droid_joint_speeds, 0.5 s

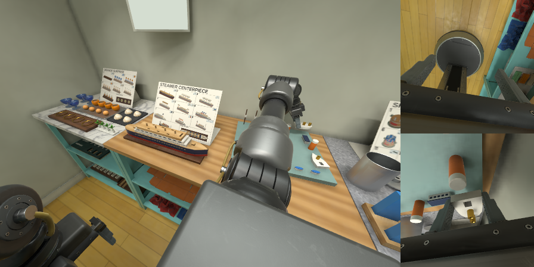R joints 7 106 -97 36 -50 51 32, -109 -929 85, -47 -10 -88, 19 -98 1, 51. L joints 124 -3 -91 123 -67 26 -138, 316 -22 127, 0 0 -100, 0 -100 0, 110. Torso joints 597. Base. Head -63 35. Camera 90 -80 489, 37 -72 -58, -89 -45 0

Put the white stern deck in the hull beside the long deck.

[0.30, 0.82, 0.54, 1.46, -0.17, -0.90, -0.09, 0.62, 0.00, -0.01, 0.00, -0.01, 0.00, 0.00, 0.00, 0.00, 0.000, 0.000, 0.000, 0.000, 0.00, 0.00]
